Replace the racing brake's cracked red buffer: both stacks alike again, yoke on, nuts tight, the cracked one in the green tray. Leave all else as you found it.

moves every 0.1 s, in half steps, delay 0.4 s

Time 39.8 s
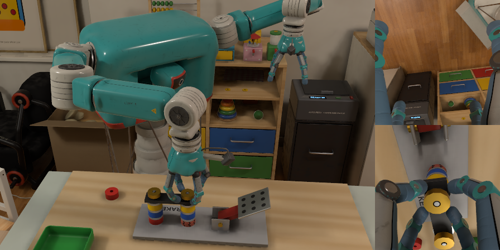C530 R502640431500600500410500456034t500476623i524500623m500524623r476500623e437589464 L582621553500600500415500447126t500573623i573500623m500427623r427500623e608580619

Rt500499500i499500500m500497500r504500500
Rt500503499i495500498m500496498r503500499
R499498502500492500500t500509496i487500494m500487494r512500495
R499498502501454498500t500513494i482500491m500483491r516500492
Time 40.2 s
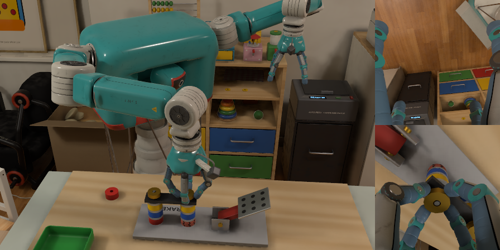C530 R502640431500600500401499514026t500480623i519500624m500519623r480500623e437587464 L582621553500600500415500447126t500573623i573500623m500427623r427500623e608581619

R499498502501414498500
R499498502498394499500t500511495e499502497
R499496502500390500500i484500492
R499498502500390500500
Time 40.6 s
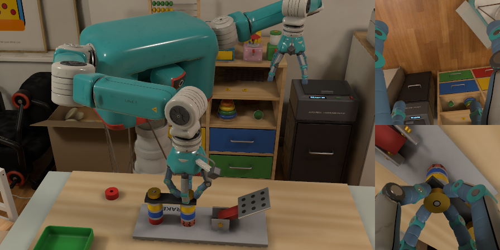C530 R502640431500600500400500507023t500481623i518500623m500518623r481500623e437587464 L582621553500600500415500447126t500573623i573500623m500427623r427500623e608581619

R499498502500392500500
R499496502500390500500i483500491m500483492r516500492e499502502
R499496502500390500500i484500492m500484492r514500493
R499496502500390500500
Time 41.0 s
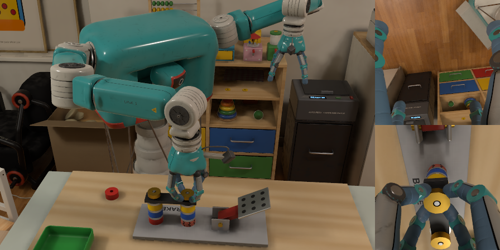C530 R502640431500600500425500434023t500482623i518500623m500517623r482500623e437588464 L582621553500600500415500447126t500573623i573500623m500427623r427500623e608580619

R497496501500390500500
R497496501500390500500e498502499
R497496501500390500500
R497496501500392500500t500512494i482500490m500482491r516500491
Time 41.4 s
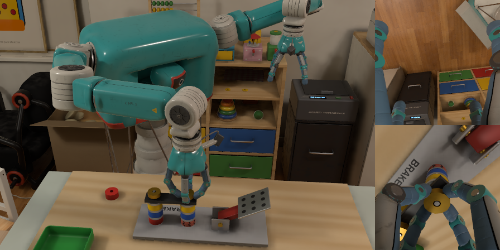C530 R502640431500600500498500400023t500482623i518500623m500517623r482500623e437590464 L582621553500600500415500447126t500573623i573500623m500427623r427500623e608580619

R497496501500390500500t500514493i479500489m500480489r519500490
R497496501500390500500t500515492i477500487m500478488r520500489e500498500
R497496501500390500500
R497496501500390500500
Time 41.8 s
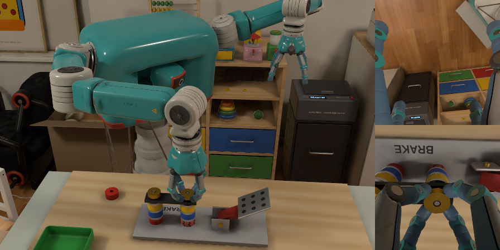C530 R502640431500600500573500431023t500482623i518500623m500517623r482500622e437591463 L582621553500600500415500447126t500573623i573500623m500427623r427500623e608580619

R498496499500390500500
R498496499500392500500
R498496499498392499500e501500498
R498496499498390499500
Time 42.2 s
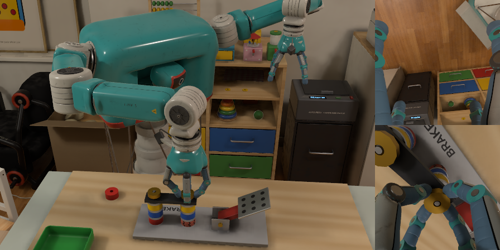C530 R502640431500600500600500508022t500482622i517500623m500517623r482500622e437591463 L582621553500600500415500447126t500573623i573500623m500427623r427500623e608580619

R498496499500390500500
R498496499500390500500
R500496500498390499500e500496500
R500496500498390499500
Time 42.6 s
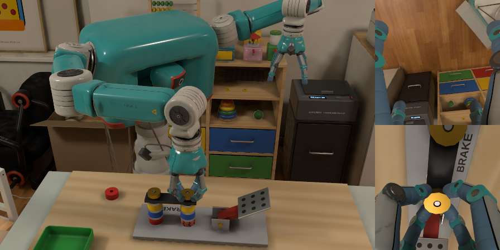C530 R502640431500600500562500579022t500482622i517500623m500518623r482500622e437593463 L582621553500600500415500447126t500573623i573500623m500427623r427500623e608580619

R500496500500390500500t500511495i483500491m500483491r516500492
R500496500500390500500t500504499i494500498m500494498r506500498
R500496500500398500500t500499500i501500500m500501500r499500500
R499496502500436500500t500498500i502500500m500502500r498500500
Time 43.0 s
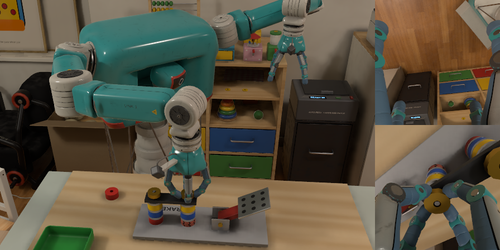C530 R502640431500600500483500599022t500482622i517500623m500518623r482500622e437593463 L582621553500600500415500447126t500573623i573500623m500427623r427500623e608580619

R499498502t500497500i503500500m500503500r497500500
Rt500496500i504500500m500504500r496500500
Rt500494500i507500500m500507500r494500500
hold
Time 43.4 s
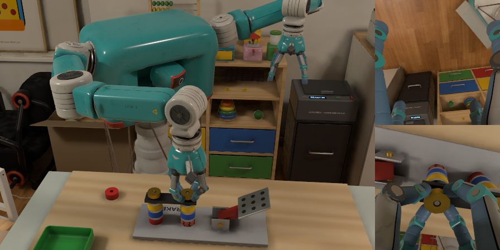C530 R502640431499600500419500559025t500481623i519500623m500519623r480500623e437594463 L582621553500600500415500447126t500573623i573500623m500427623r427500623e608579619

hold
R499496502500546500500e497496501
R499496502498592499500t500499500
R500496500498606499500
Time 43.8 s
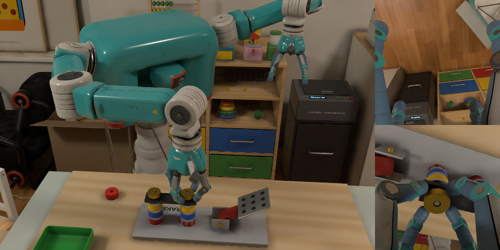C530 R502640431499600500417500556036t500475623i524500623m500524623r475500623e437594463 L582621553500600500415500447126t500573623i573500623m500427623r427500623e608579619

R500494500500608500500e501494503
R499498502500610500500
R501498503498610499500
R499498502500610500500e497498501
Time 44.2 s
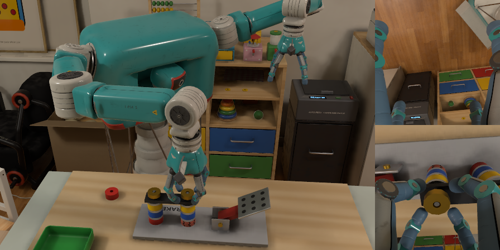C530 R502640431500600500449500586041t500473623i527500623m500527623r473500623e437594463 L582621553500600500415500447126t500573623i573500623m500427623r427500623e608581619

R499496502500610500500
R499496502500608500500
R499496502500608500500e499494502
R497498501500610500500
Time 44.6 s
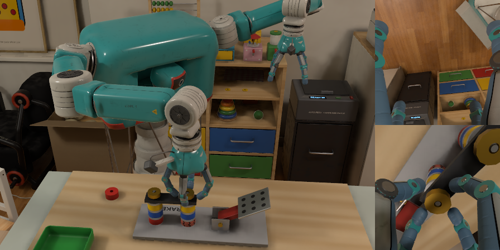C530 R502640431500600500530500595041t500473623i527500623m500527623r473500623e437593463 L582621553500600500415500447126t500573623i573500623m500427623r427500623e608580619

R501496503500610500500
R499498502500608500500
R499496502500608500500e500492500
R499496502500610500500
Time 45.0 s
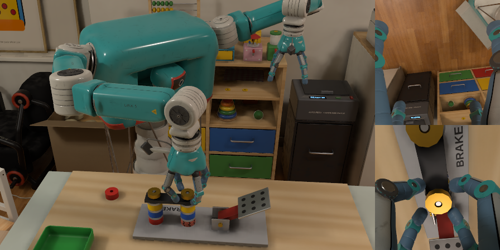C530 R502640430500600500591500542041t500473623i527500623m500527623r473500623e437592463 L582621553500600500415500447126t500573623i573500623m500427623r427500623e608580619

R499496502498610499500
R499498502500610500500
R497498501500610500500e502494501 Le500500500
R499496502500608500500
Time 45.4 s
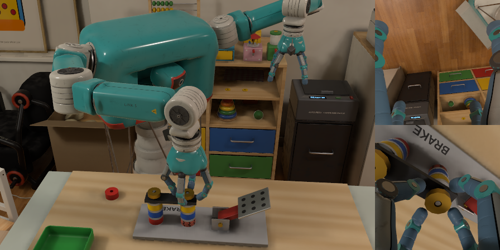C530 R502640431500600500592500462041t500473623i527500623m500527623r473500623e437591463 L582621553500600500415500447126t500573623i573500623m500427623r427500623e608580619

R499496502500608500500
R500498500500610500500
R500498500500610500500e502492501 Le500500500
R499496502500610500500
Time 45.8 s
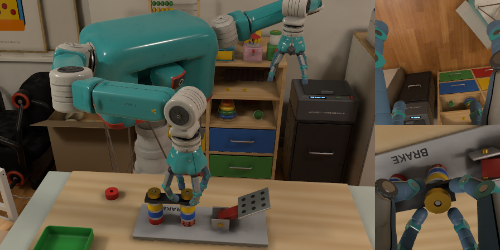C530 R502640431500600500534500406041t500473623i527500623m500527623r473500623e437590463 L582621553500600500415500447126t500573623i573500623m500427623r427500623e608580619

R499496502500610500500t500504500i495500500m500496500r503500500
R499498502499608502500m500495500r504500500
R499498502499608502500t500505500i494500500m500495500r504500500e501492503
R499496502498610499500t500505500i494500500m500495500r504500500
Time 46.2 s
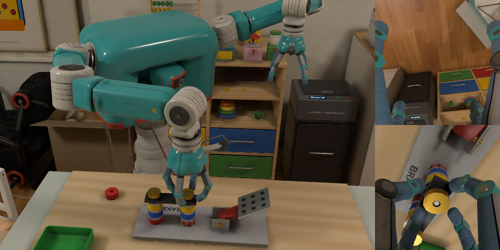C530 R502640430500600500453500412041t500473623i527500623m500527623r473500623e437590464 L582621553500600500415500447126t500573623i573500623m500427623r427500623e608580619

R499494502498602499500t500504500i494500500m500495500r504500500
R499498502500562500500t500505500i494500500m500495500r504500500
R499498502500522500500t500499500i499500499m500494500r504500500
R499498502500504500500t500503499i494500498m500495498r504500499
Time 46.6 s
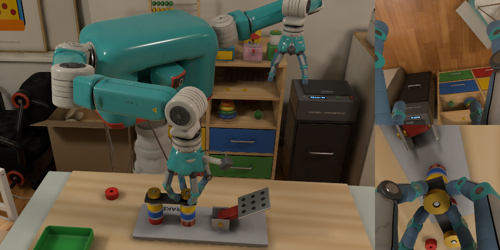C530 R502640430500600500403500475032t500478623i522500623m500523623r477500623e437588464 L582621553500600500415500447126t500573623i573500623m500427623r427500623e608580619

R499498502t500509496i485500493m500487494r512500495
R499498502500492500500t500515493i477500488m500480488r520500490
R499496502500454500500t500516492i476500486m500477487r522500488
R499496502500412500500t500513494i480500489m500481490r518500491e499498502
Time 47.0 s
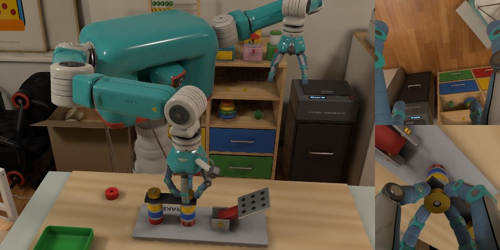C530 R502640431500600500401500514026t500480623i519500624m500519624r480500623e437588464 L582621553500600500415500447126t500573623i573500623m500427623r427500623e608580619

R499496502500394500500t500510495i483500491m500485492r514500493
R499496502500392500500
R499496502500390500500
R498496503500390500500
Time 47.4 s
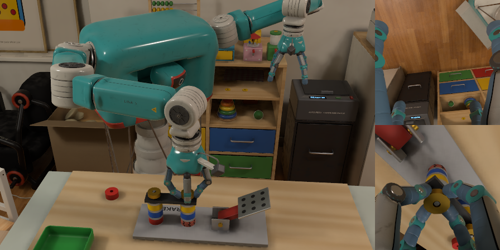C530 R502640430500600500401500490023t500482623i517500623m500518623r481500623e437588464 L582621553500600500415500447126t500573623i573500623m500427623r427500623e608580619

R497496501500390500500e500502500
R497496501500390500500t500511495i482500491m500484492r515500493
R497496501500390500500t500513494i480500489m500482490r517500491
R497496501500390500500t500514493i478500488m500480489r519500490
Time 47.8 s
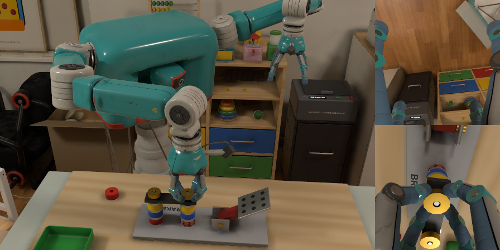C530 R502640431500600500440500420023t500481623i517500623m500518623r481500623e437589464 L582621553500600500415500447126t500573623i573500623m500427623r427500623e608580619

R497496501500392500500t500515492i477500486m500479488r520500488e501500498
R497496501500390500500i477500487r520500489
R497496501500392500500
R497496501500392500500
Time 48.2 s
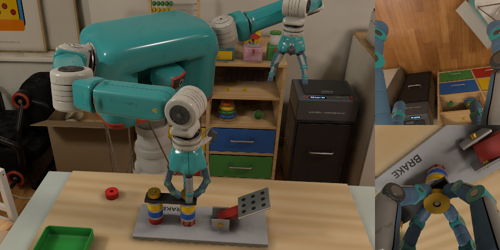C530 R502640431500600500519500402023t500482623i517500623m500518623r481500622e437590463 L582621553500600500415500447126t500573623i573500623m500427623r427500623e608580619

R498496499500390500500e502498501
R498496499500390500500
R498496499498390499500
R498496499498390499500
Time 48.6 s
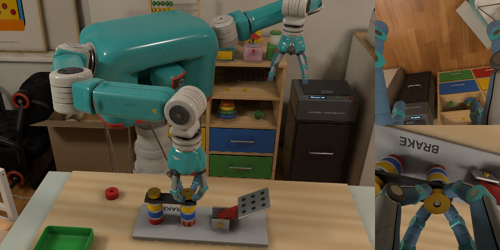C530 R502640431500600500585500448022t500482622i517500623m500518623r481500622e437591463 L582621553500600500415500447126t500573623i573500623m500427623r427500623e608580619

R498496499500392500500
R498496499500390500500e503500499
R500496500498390499500
R500496500498390499500
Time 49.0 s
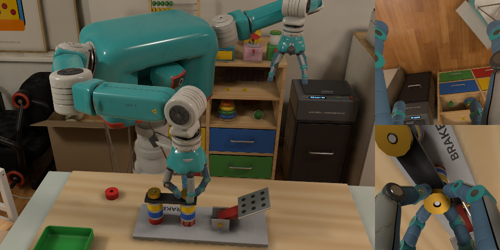C530 R502640431500600500596500529022t500482622i517500623m500518623r482500622e437592463 L582621553500600500415500447126t500573623i573500623m500427623r427500623e608580619

R500496500500390500500
R500496500500390500500e502500501
R500496500500390500500
R500496500500390500500t500511495i482500491m501483492r515500493
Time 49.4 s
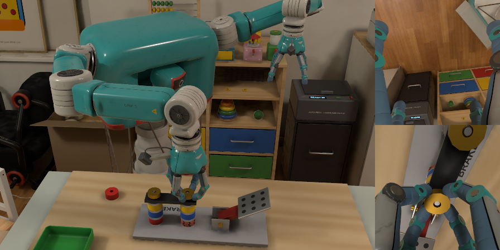C530 R502640431500600500543500590022t500482622i517500623m500518623r481500622e437593463 L582621553500600500415500447126t500573623i573500623m500427623r427500623e608581619

R499496502501392498500t500504499i494500498m500494498r506500498e498500499
R499496502501400498500t500499500i501500500m500501500r499500500
R499496502500436500500t500498500i502500500m500502500r498500500
Rt500497499i503500499m500503499r497500499
